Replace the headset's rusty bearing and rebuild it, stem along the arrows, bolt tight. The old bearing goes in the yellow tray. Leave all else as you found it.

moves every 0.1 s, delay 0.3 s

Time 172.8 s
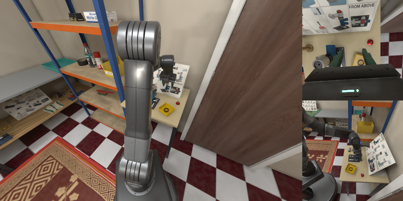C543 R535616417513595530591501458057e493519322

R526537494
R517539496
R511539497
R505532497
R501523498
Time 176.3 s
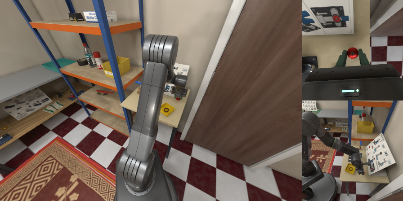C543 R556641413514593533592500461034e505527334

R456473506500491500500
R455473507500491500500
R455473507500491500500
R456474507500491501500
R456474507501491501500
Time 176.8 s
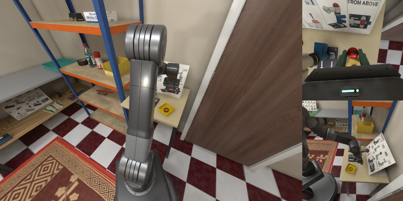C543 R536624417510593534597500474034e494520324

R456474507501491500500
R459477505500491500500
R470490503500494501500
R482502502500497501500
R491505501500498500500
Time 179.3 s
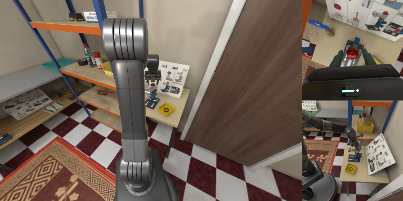C543 R503614423501593536600500498058e484518319

R489477508497504500540
R478484518493508500540
R468498527489512501540
R463505531488514502536
R463504531489514503500
R463503530489514503500
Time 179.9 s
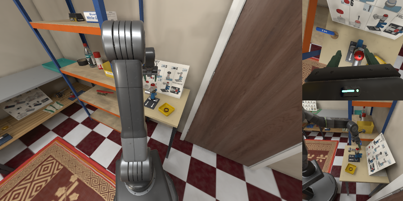C543 R496608429503596529599500488080e482519322

R463505529489513504500
R467513526491511504500
R473520521493509503500
R484521512496506502500
R494518504
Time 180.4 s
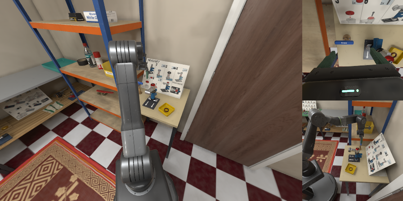C543 R476610447502600506593500463105e473534347

R498509499500500501500
R499503498
hold
hold
R500512499500501501500
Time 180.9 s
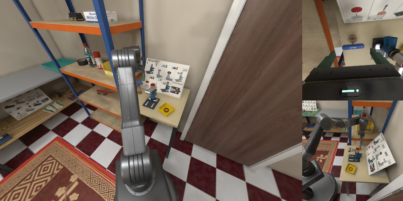C543 R470619452500600500590500456105e470544358

R501523499499502502500
R501527499499501502500
R501526499
R500521499
R499517498
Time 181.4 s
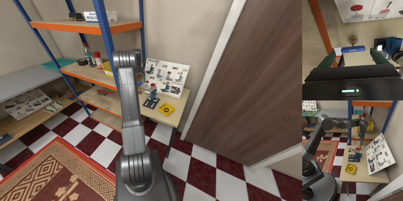C543 R471625452498600499589501454105e470545360

R499509498
hold
hold
R499500498500500500460
R499501499500500500460
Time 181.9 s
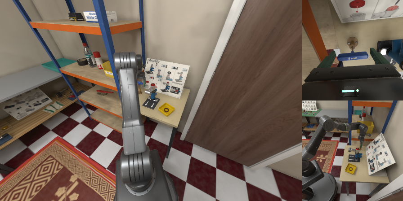C543 R471634452497600499589502455105e470548362

R499501499500500500460
hold
R500500498501500500460
R500500498501500500460
R499500498500500500490
R499500499500500500490
R499500499500500500490
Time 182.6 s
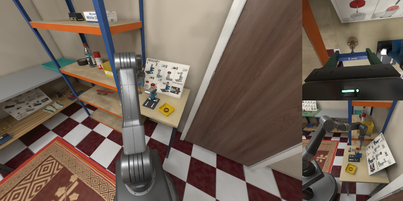C543 R471634452497600499589502455079e470548362

hold
hold
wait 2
R499484498
R499468498
R499462498
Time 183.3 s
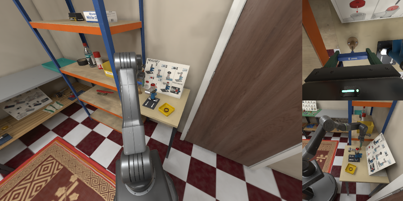C543 R471634452497600499589502455079e470548362

R500464498500498500500
R505466494500487500500
R511469488500474499500
R514474484500463499500
R515479482500457499500
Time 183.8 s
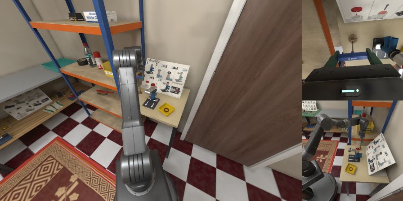C543 R471617452497600499591502458079e471544359

R517481482500456500500
R517480482500456500500
R517480482501455499500
R517480481501455499500
R517481481500455500500
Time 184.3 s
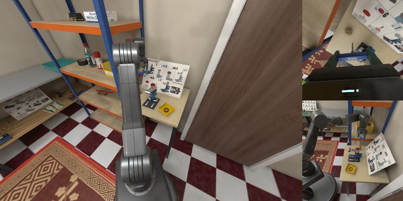C543 R480604443498600498595502532079e475537351

R516481482500455500500
R516481483501456500500
R517480482501456500500
R517480481500455500500
R516481482500455500500
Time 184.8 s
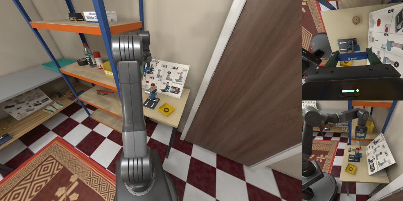C543 R490593434500600499537501593079e479529341

R516481482500455500500
R515483482500457500500
R512493486500466500500
R508503490500478500500
R503505495500489500500
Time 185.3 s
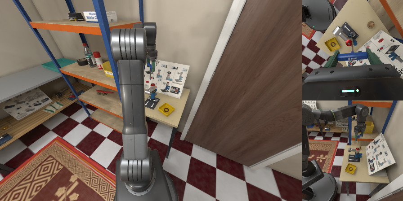C543 R500582425500600500453500588079e483524332

hold
hold
R499505499500486500500
R500510500501472500500
R500512500501468500500
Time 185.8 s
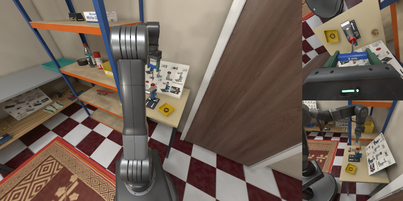C543 R503582422500600499430500571079e484522329

R500511500500471500500
R499508499500483500500
R499505498
R499502498501499500500
hold
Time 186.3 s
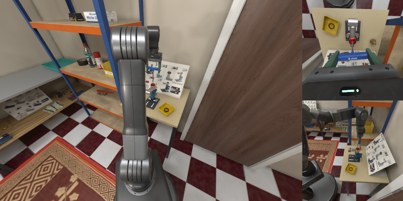C543 R503587423500600500405500531079e484522330

hold
R500501499
R500502499
R499503498
R499504498
R499504498
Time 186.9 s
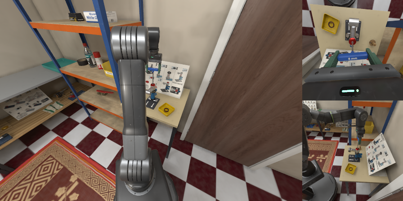C543 R503588423500600500404500529079e484522330

R500505499
R499503499500500499500
hold
hold
hold
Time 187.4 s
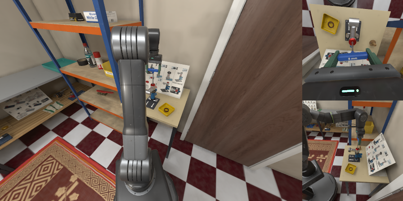C543 R503589423499600500404499529079e484522330

R500503498500524500500
R500503499500549500500
R500503499500557500500
R499503499500557499500
R499503499500557499500
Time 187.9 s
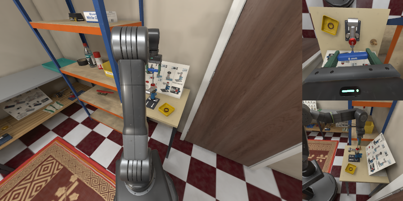C543 R503589423500600500410500543079e484522330

R500503499500557500500
R500503499500558500500
R500503499501558500500
R499503499501557499500
R499503499501557499500
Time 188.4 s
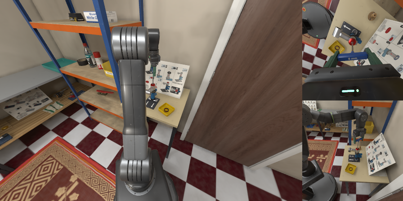C543 R503589423500600499496501600079e484522330

R500503499501558500500
R500503499501558500500
R500503500501557500500
R499503500501557499500
R500503500501558499500
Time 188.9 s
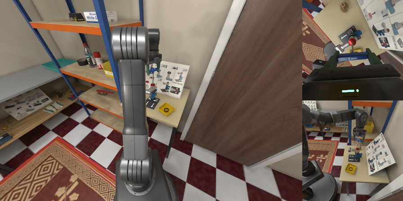C543 R504589422500600499587501549079e485522330

R500503500501558499500
R500503499501557499500
R500503499501557498500
R500503499501558498500
R500503499501558499500
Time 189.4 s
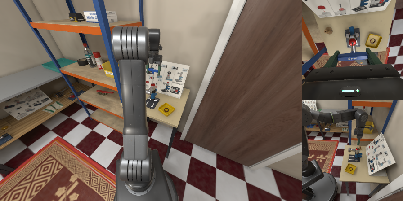C543 R503589422499600499583500444079e485522331

R500503499501557499500
R500503499500557499500
R500503499500558498500
R500503499500558498500
R500503499500557499500
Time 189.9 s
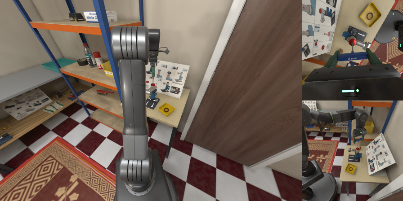C543 R503589422499600500489500401079e485522330

R500503499500553499500
R500502499500534499500
R500500499
R500498498
R500495498500496499500
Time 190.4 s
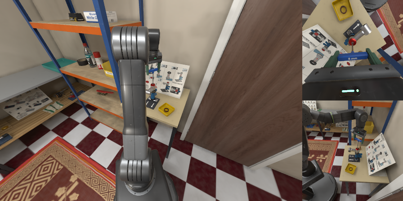C543 R503589423499600500407499462079e484522330

R499495498501476499500
R499498498501455499500
R499500498500445500500
R499501498500443500500
R499501498500444500500
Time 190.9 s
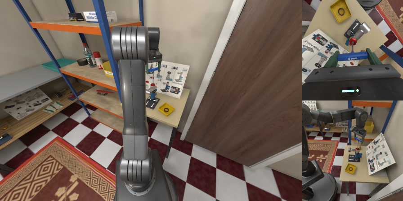C543 R503588422500600500410500457079e484522329

R499500498500444500500
R500500499500443500500
R500500499500443500500
R499500498500443500500
R499500498500443500500
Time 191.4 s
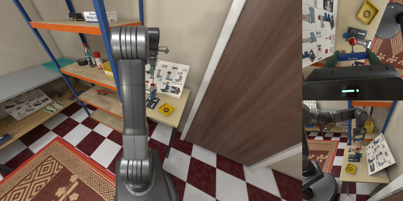C543 R503588422500600500495500400079e484522329

R499500499500444500500
R500500499500444500500
R500501499500443500500
R499501499501443500500
R499500499501443500500
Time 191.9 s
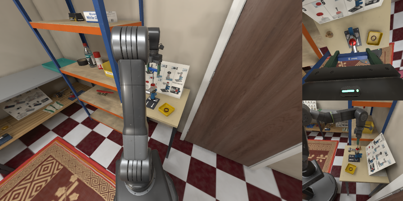C543 R503588422500600500587500450079e484522330

R499500498500443499500
R499500498500443499500
R498500499500443500500
R499500499500444500500
R499501499500444500500
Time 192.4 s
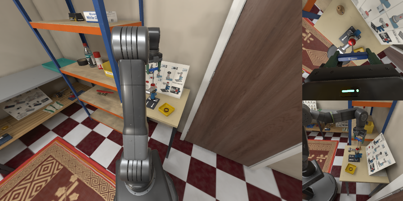C543 R504588423500600500584500555079e484522330

R499501498501443500500
R499500498501443500500
R499499498500443500500
R498500499500447500500
R498503499500468500500
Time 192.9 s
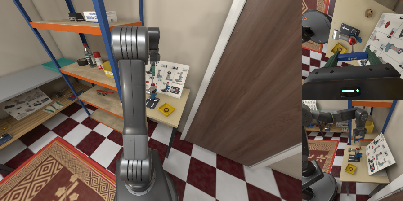C543 R503588423500600500489500599079e484522330

R499504498500489500500
R500505498
R499505498
hold
hold
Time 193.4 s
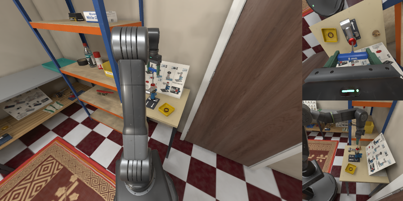C543 R503589423500600500426500567079e484522330

hold
R499503499500524500500
R500503499500549500500
R500503499500557500500
R499503499500558500500
